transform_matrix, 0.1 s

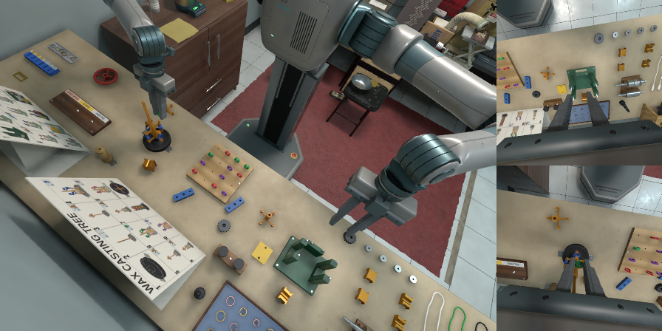R 582 -224 987, 14 3 -99, 0 100 3, 21. L 605 453 1121, 26 0 -96, 0 100 0, 35. Base. Camera 906 287 1696, -44 -18 -88, -58 81 12
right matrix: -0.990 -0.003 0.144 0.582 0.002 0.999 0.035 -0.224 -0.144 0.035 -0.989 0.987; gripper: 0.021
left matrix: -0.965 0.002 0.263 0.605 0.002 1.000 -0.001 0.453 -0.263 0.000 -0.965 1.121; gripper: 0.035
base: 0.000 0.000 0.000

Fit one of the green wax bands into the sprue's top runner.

right matrix: -0.989 -0.002 0.147 0.591 0.002 1.000 0.029 -0.231 -0.147 0.029 -0.989 0.981; gripper: 0.000
left matrix: -0.965 0.001 0.262 0.605 0.001 1.000 -0.001 0.454 -0.262 -0.001 -0.965 1.120
